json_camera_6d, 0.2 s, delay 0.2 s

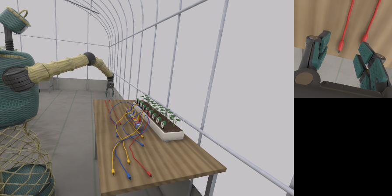R -451 -37 1843, -10 97 22, -94 -2 -33, 59. Base. Camera 498, 10 -97 -23
{"arm": {"position": [-0.451, -0.037, 1.843], "rotation": [0.314, 0.245, -0.917, -0.944, -0.023, -0.330], "gripper": 0.059}, "base": [0.000, 0.000, 0.000]}

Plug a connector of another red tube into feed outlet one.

{"arm": {"position": [-0.452, -0.025, 1.845], "rotation": [0.323, 0.246, -0.914, -0.941, -0.020, -0.338], "gripper": 0.020}, "base": [0.000, 0.000, 0.000]}
